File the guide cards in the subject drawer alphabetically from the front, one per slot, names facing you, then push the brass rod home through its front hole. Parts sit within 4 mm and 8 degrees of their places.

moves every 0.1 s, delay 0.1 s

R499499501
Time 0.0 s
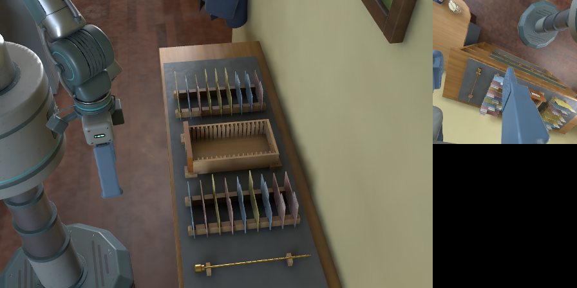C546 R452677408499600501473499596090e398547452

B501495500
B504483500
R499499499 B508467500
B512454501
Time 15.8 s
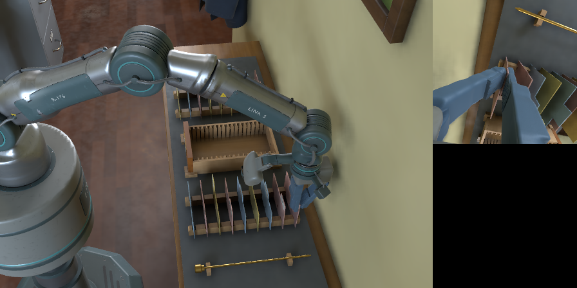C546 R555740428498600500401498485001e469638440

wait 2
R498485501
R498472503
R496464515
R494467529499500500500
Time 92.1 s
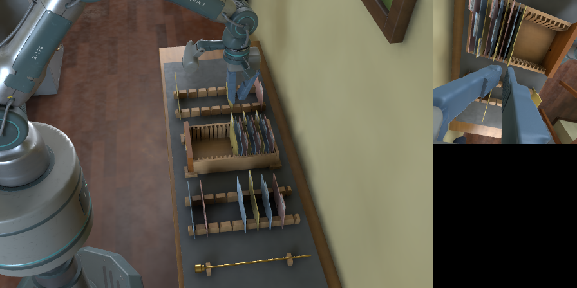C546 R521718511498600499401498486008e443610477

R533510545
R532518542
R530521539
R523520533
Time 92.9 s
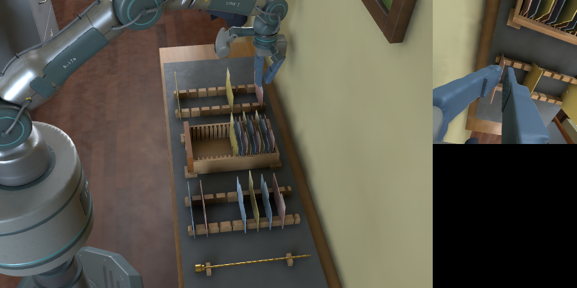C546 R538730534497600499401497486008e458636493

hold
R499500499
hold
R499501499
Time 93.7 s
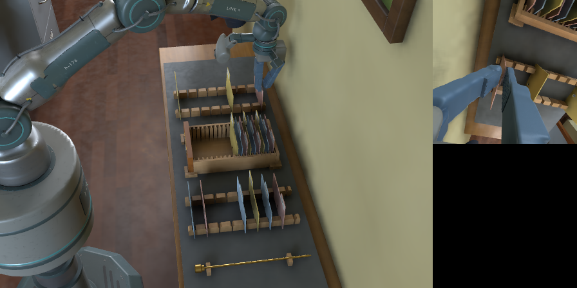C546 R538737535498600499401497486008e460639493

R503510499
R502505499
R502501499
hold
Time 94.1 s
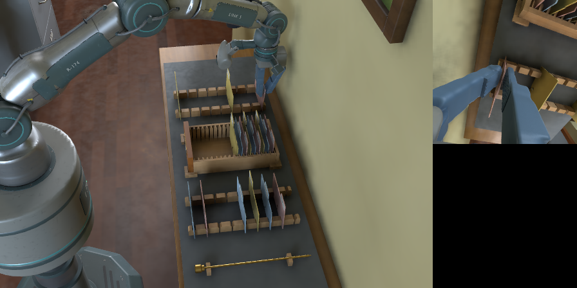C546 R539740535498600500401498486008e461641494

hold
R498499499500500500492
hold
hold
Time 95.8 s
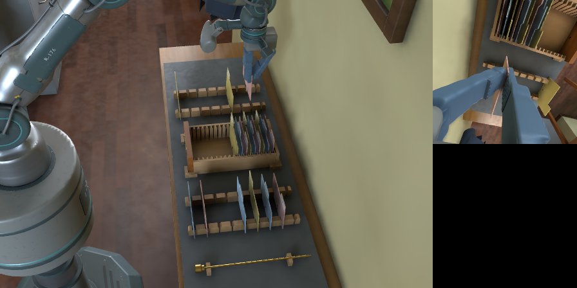C546 R524710512498600502401499486001e443610477

R478484449
R480490447
R484502447
R488514449500500501500
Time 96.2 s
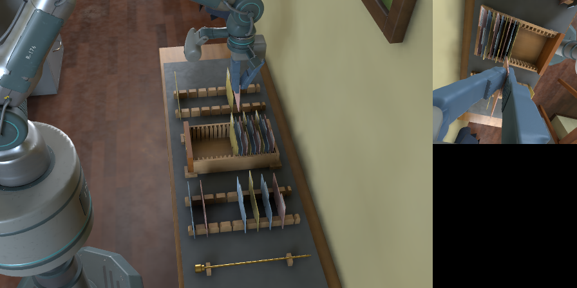C546 R517706491498600503401498486001e434601466

R493527458
R496535470500500500500
R498535484500500500500
R498528493
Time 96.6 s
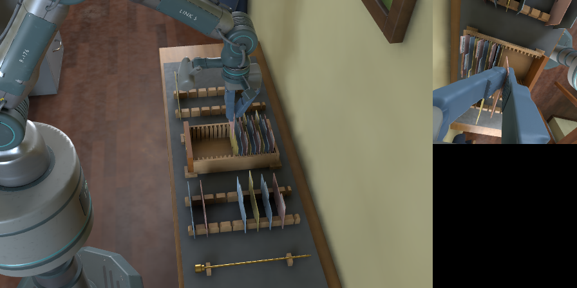C546 R515718478497600504401498486001e438603461

R499518498
R498510499
R499503500
hold
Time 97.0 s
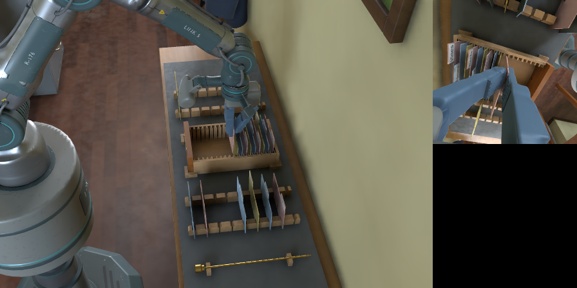C546 R515725477497600504401498486001e440605461

hold
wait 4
R498499501
hold
hold
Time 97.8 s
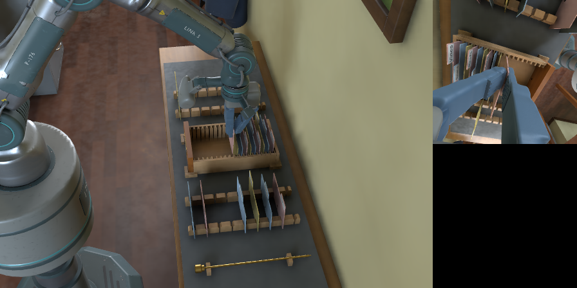C546 R515725477497600504401498486001e440605462

hold
R500502499501500500500
R500506499
R500507498
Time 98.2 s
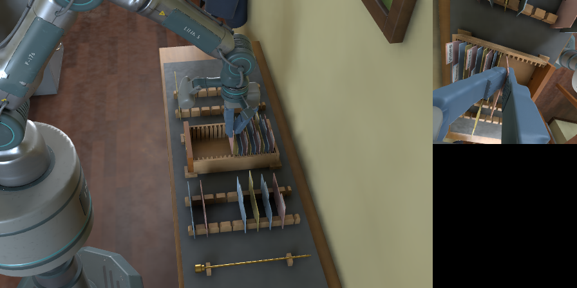C546 R515726477497600505401498486001e441605461

R500506498
R499508499499500499500
R498512501497500499500
R498516503497500499500
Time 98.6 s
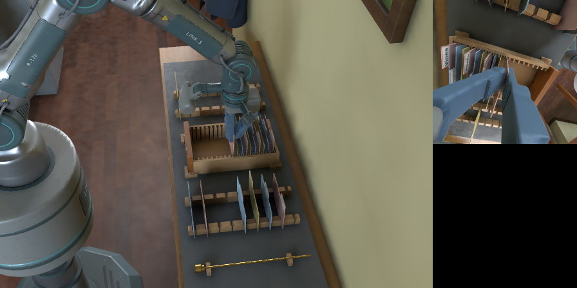C546 R515730476498600503401498486001e442607462

R499518502497500500500
R499517501
R499513500
R499507500
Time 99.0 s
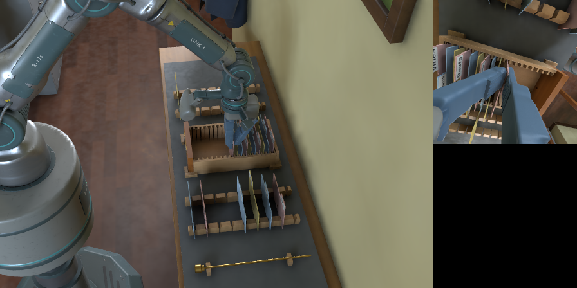C546 R515738477498600500401498486001e446610464

R499502500
hold
hold
R499499500500500500510
R499499500500500500503
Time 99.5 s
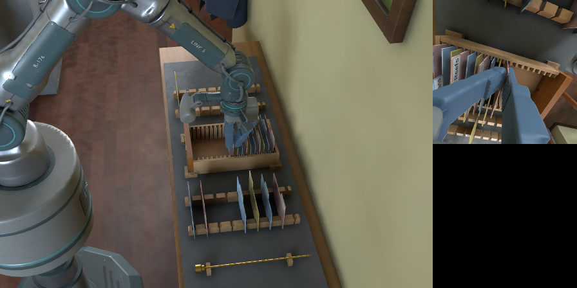C546 R515739477498600500401498486001e446610464

R499491500
R501479500
R499474491
R482479473
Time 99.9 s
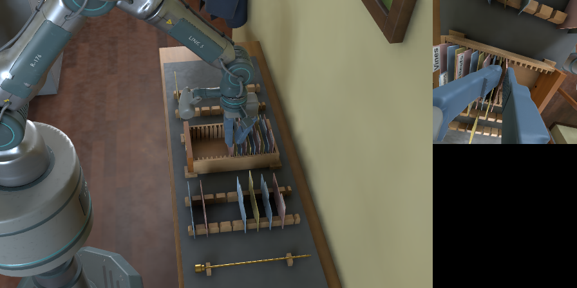C546 R514731474498600500401498486008e443607463

R472485458
R469491451
R469495449499500500500
R469498449
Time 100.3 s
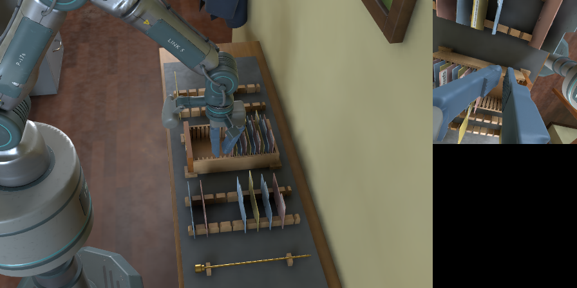C546 R503728457498600501401498486008e433600454

R469499450
R470499452
R473501457
R478502465
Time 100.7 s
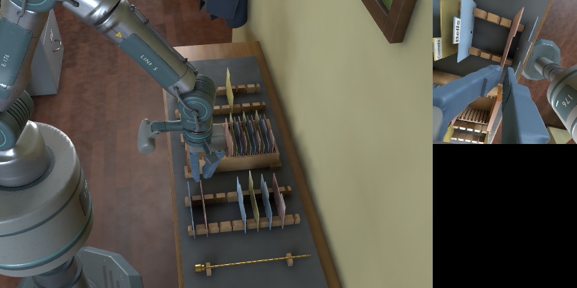C546 R492728437499600501401499486008e426596446

R484503476
R491503487
R496503496
R498501499
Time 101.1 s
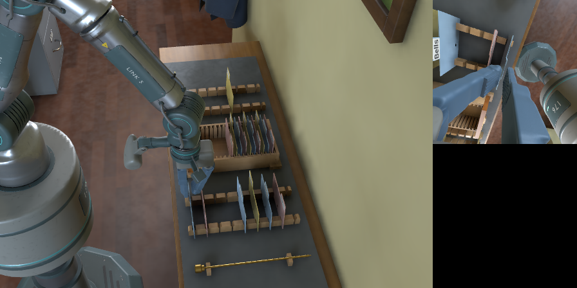C546 R488730430498600500401498486008e425596443

hold
hold
hold
R499509501
R499518502499500500500
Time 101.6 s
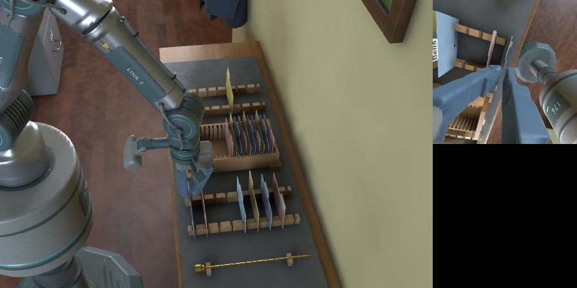C546 R488731430498600500401498486008e426596442

R501521502
R502516501
R503510500
R503505501
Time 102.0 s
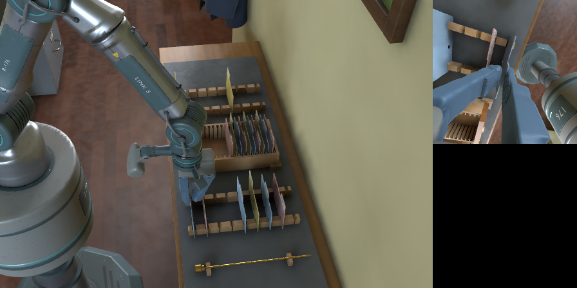C546 R489739431498600499401497486008e432599442

hold
hold
hold
R498499500500500499492
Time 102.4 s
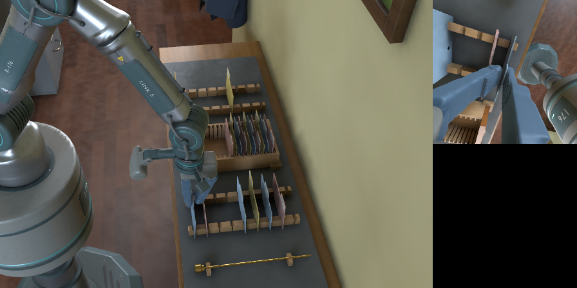C546 R490740431498600499401498486008e433600442

hold
R499499501500500500500
hold
hold
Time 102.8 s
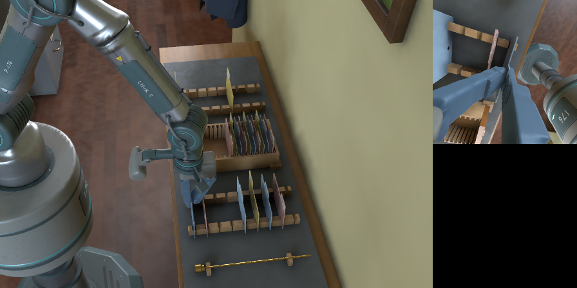C546 R490740431498600499401498486001e433600442

hold
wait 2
R499485500
R499471501
R498458508
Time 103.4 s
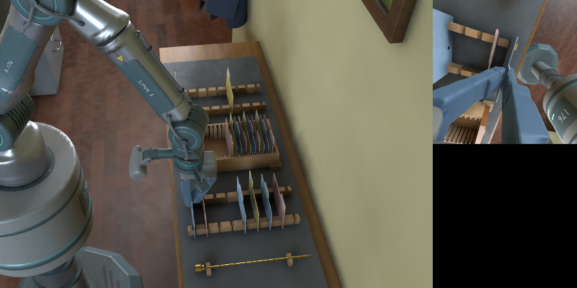C546 R490734431498600499401498486001e429598442

R498455517
R501459531499500500500
R504469542499500500500
R509481550499500500500
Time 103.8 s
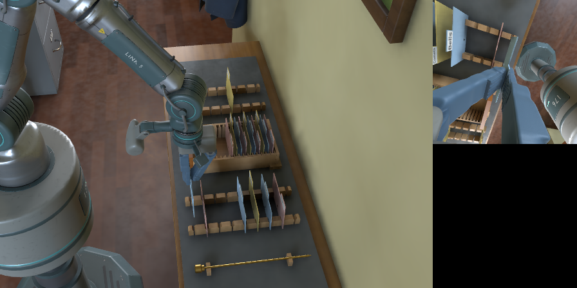C546 R490719442498600498401498486001e419592449

R512489552
R516496553500500500500
R518501553
R521505552
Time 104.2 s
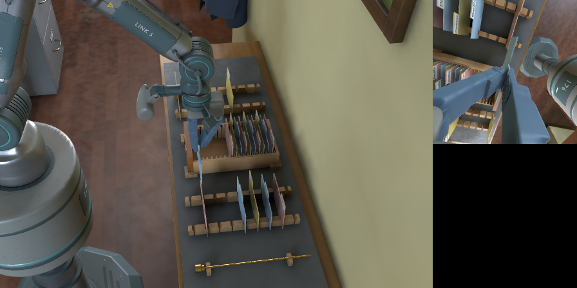C546 R495716460498600496401498486001e422594457

R523507549500500499500
R524509545
R524509541
R520509532500500500500
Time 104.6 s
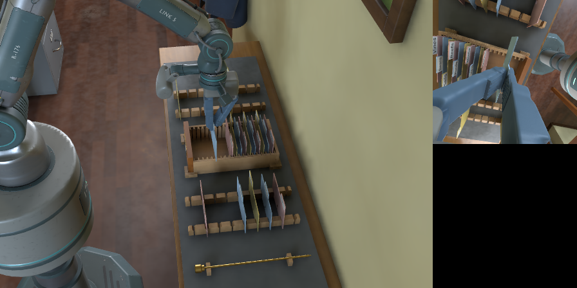C546 R505719480498600495401498486001e432600465

R515509523
R508509512
R502507503
R499504499
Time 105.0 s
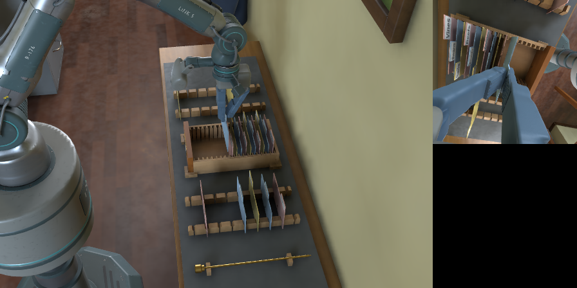C546 R510724488498600495401497486001e437604469

hold
hold
hold
R499503499
R499507499499499499500
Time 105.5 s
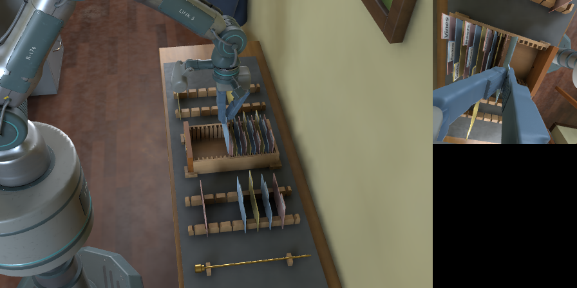C546 R510725488498600495401498486001e437604469

R499508501
R499506503500500500500
R499508501501500500500
R499513498503500500500
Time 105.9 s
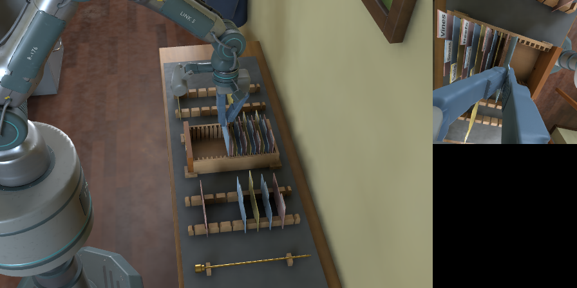C546 R510728489499600494401498486001e439605470

R499518497504500500500
R500520497
R500517498501500500500
R499514499
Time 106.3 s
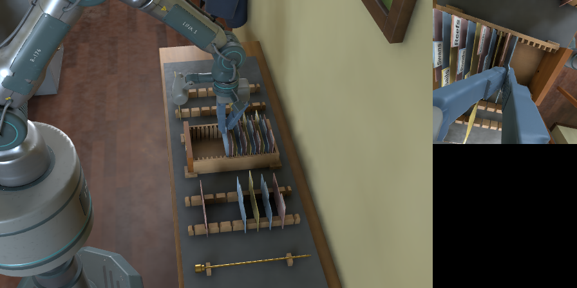C546 R510735488498600498401498485001e443608469

R499507500
hold
hold
R499499500500500500510
R499499500500500500503
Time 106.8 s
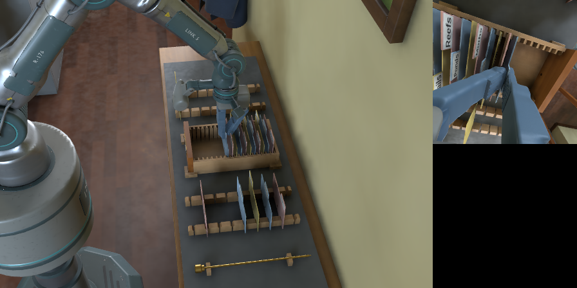C546 R510738488498600498401498485001e444609470

R499497499
R498486499
R499473501
R497460508
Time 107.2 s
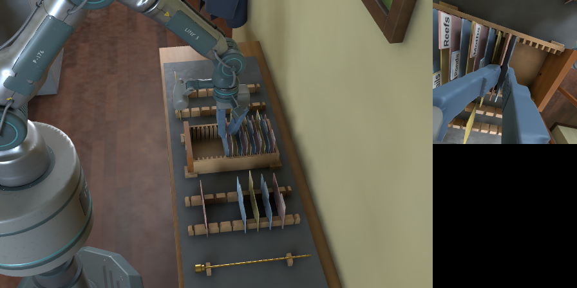C546 R510733488498600498401498485008e441607469

R496457518
R497463533
R498474545
R498487552
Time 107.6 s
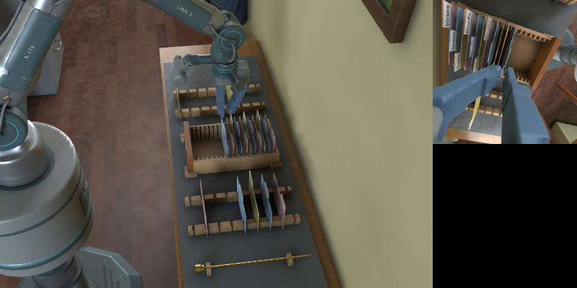C546 R509719500498600498401498486008e435603472

R499496555501500500500
R500503555
R501507554
R502512553
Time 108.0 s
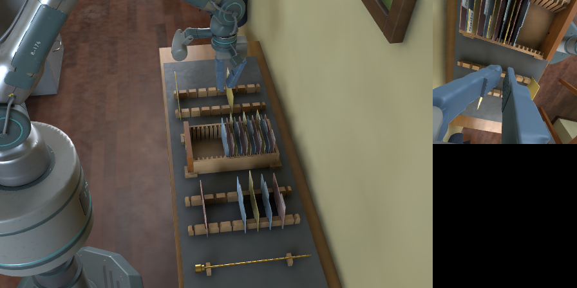C546 R509719520498600498401498486008e437608483

R504515552501500500500
R505516550
R505516547
R505514539
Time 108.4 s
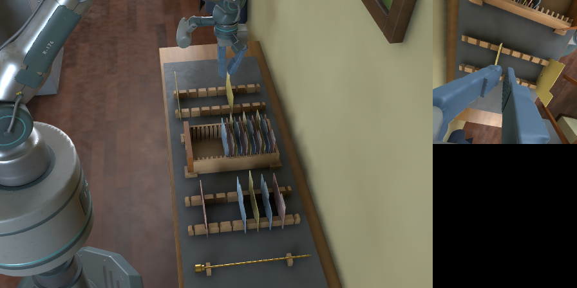C546 R511725541498600498401498486008e442619495

R504512529
R503507517
R501504508
hold
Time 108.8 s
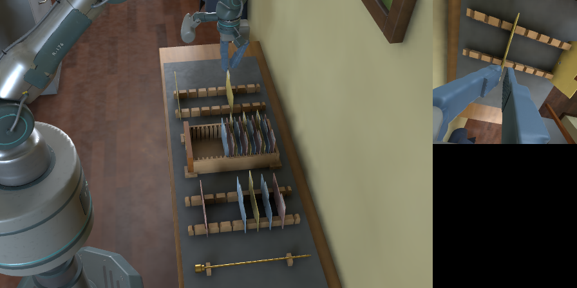C546 R512730552498600498401498486008e445625501

R499500499501500500500
hold
hold
hold
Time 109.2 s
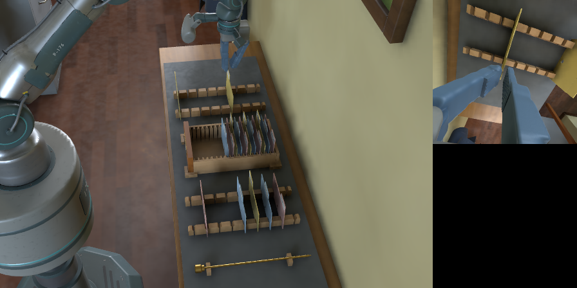C546 R512731553498600499401498486008e445625501

hold
R500498498
hold
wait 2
R499508498
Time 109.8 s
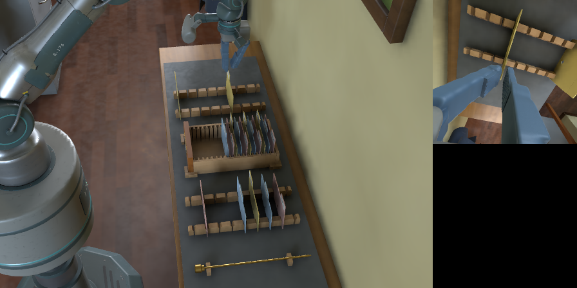C546 R513731553498600499401498486008e445625501

R499518498
R499521498
R499516499
R498509499
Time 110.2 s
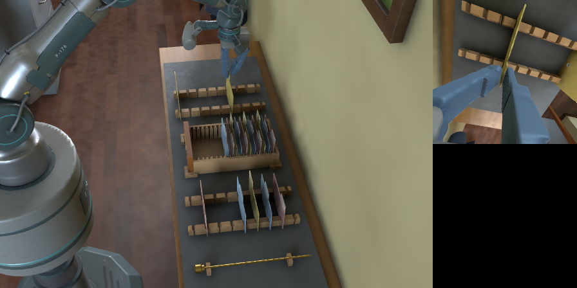C546 R513739552498600499401498486008e447628502

R498505498
R499501499
R499500499
hold
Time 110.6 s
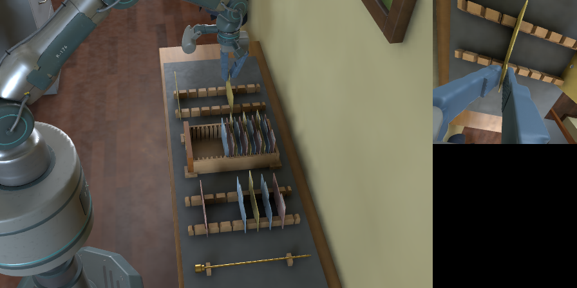C546 R512740552498600499401498486008e447629502

R499498498500500500492
hold
hold
hold
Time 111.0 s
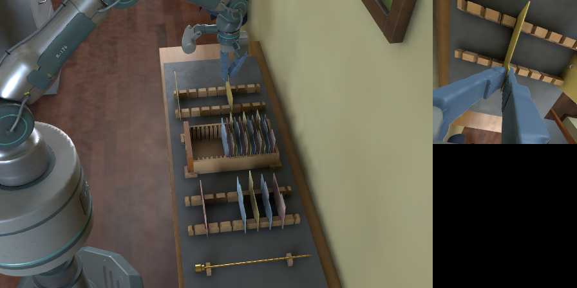C546 R512740552498600499401498486001e447629502

hold
hold
R499485499
R498472497
R494463485
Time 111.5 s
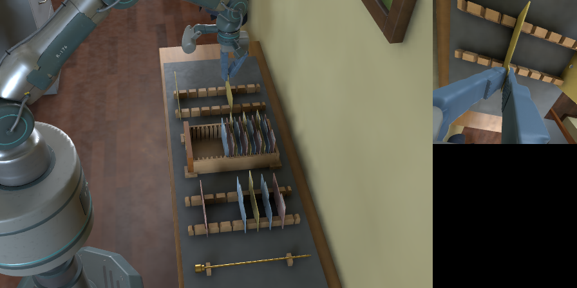C546 R512735552498600499401498486001e445626501

R491464471501500500500
R489465460
R489467455
R490470453500500501500
